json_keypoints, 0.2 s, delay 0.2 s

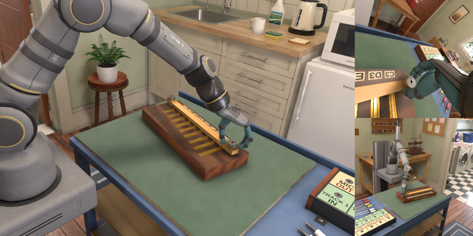R 519 -218 92, -1 0 -100, 48 -88 -1, 35, tips 12 16 104, 20 63 105, 6 63 105. Base. Camera -71 -576 540, 63 60 -49, 71 -70 5
{"arm": {"points": [520.3, -218.7, 212.4, 506.0, -194.2, 92.7, 532.0, -242.3, 92.2], "thumb": [12.0, 15.6, 104.0], "index": [19.8, 62.9, 104.8], "middle": [5.7, 62.8, 105.0]}, "base": [0.0, 0.0, 0.000]}

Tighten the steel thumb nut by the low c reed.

{"arm": {"points": [519.4, -216.4, 210.2, 490.4, -212.1, 90.7, 544.6, -220.0, 89.8], "thumb": [11.8, 15.8, 104.0], "index": [19.8, 63.0, 104.8], "middle": [5.7, 62.7, 105.0]}, "base": [0.0, -0.1, 0.000]}
